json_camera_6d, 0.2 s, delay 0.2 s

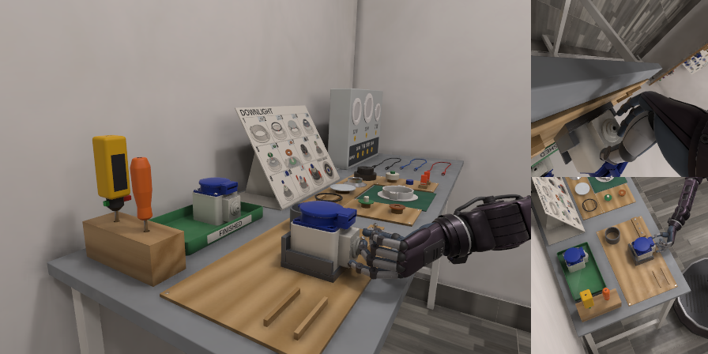R 156 114 542, -83 -12 54, -51 54 -67, 39, tips 13 4 104, 17 73 105, 4 37 97, -8 26 75, -17 33 79. Base. Camera 283, 0 -97 -23
{"arm": {"position": [0.156, 0.114, 0.542], "rotation": [0.211, 0.831, 0.515, -0.509, 0.543, -0.668], "gripper": 0.039, "thumb": [0.013, 0.004, 0.104], "index": [0.017, 0.073, 0.105], "middle": [0.004, 0.037, 0.097], "ring": [-0.008, 0.026, 0.075], "little": [-0.017, 0.033, 0.079]}, "base": [0.000, 0.000, 0.000]}

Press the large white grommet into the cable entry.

{"arm": {"position": [0.154, 0.114, 0.543], "rotation": [0.211, 0.831, 0.515, -0.508, 0.543, -0.668], "gripper": 0.038, "thumb": [0.012, 0.005, 0.104], "index": [0.017, 0.073, 0.105], "middle": [0.004, 0.037, 0.097], "ring": [-0.008, 0.027, 0.076], "little": [-0.016, 0.032, 0.078]}, "base": [0.000, 0.000, 0.000]}
